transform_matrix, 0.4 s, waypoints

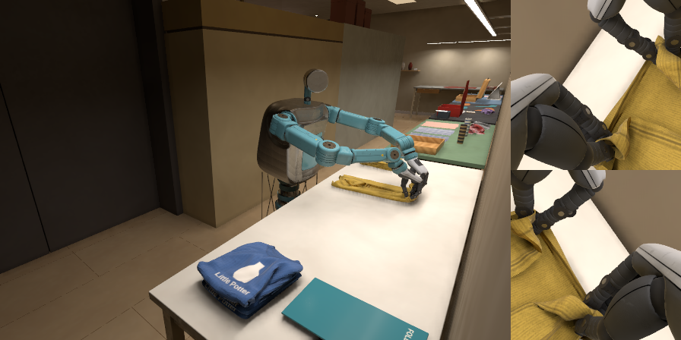R 684 -51 838, 3 2 -100, 92 39 4, 1, tips 15 33 125, 22 48 125, 4 50 126. L 685 72 839, 4 -1 -100, -92 39 -4, 0, tips 14 -39 124, 22 -49 125, 8 -49 125. Base. Camera 914 -1439 1413, -60 73 -34, 77 63 -1
right matrix: -0.392 0.919 0.034 0.684 0.920 0.392 0.016 -0.051 0.002 0.038 -0.999 0.838; gripper: 0.001; thumb: 0.015 0.033 0.125; index: 0.022 0.048 0.125; middle: 0.004 0.050 0.126
left matrix: -0.390 -0.920 0.036 0.685 -0.921 0.389 -0.013 0.072 -0.002 -0.038 -0.999 0.839; gripper: 0.000; thumb: 0.014 -0.039 0.124; index: 0.022 -0.049 0.125; middle: 0.008 -0.049 0.125
base: 0.000 0.000 0.000

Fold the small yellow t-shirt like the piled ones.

right matrix: -0.391 0.920 0.000 0.670 0.920 0.391 -0.002 -0.049 -0.002 -0.001 -1.000 0.888; gripper: 0.000; thumb: 0.019 0.067 0.109; index: 0.018 0.026 0.113; middle: 0.005 0.038 0.119
left matrix: -0.388 -0.921 -0.003 0.671 -0.921 0.388 0.000 0.073 0.001 0.003 -1.000 0.889; thumb: 0.019 -0.071 0.108; index: 0.018 -0.026 0.113; middle: 0.005 -0.038 0.119
